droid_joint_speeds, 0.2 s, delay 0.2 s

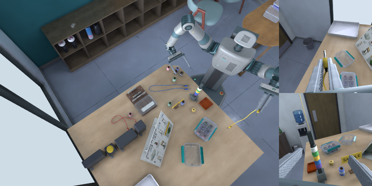R joints 155 26 128 133 64 88 -152, 411 -331 309, 50 84 -21, 78 -54 -33, 128. L joints 145 42 -94 95 -90 92 56, 623 272 636, 76 8 -64, 10 -99 -1, 13. Torso joints 639. Base. Camera 1365 -158 1786, -33 -23 -91, -54 84 -2

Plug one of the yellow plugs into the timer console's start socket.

[0.00, 0.00, 0.00, 0.00, 0.00, 0.00, 0.00, 0.00, 0.00, 0.00, 0.00, 0.00, 0.00, 0.00, 0.00, 1.00, 0.000, 0.000, 0.000, 0.00]
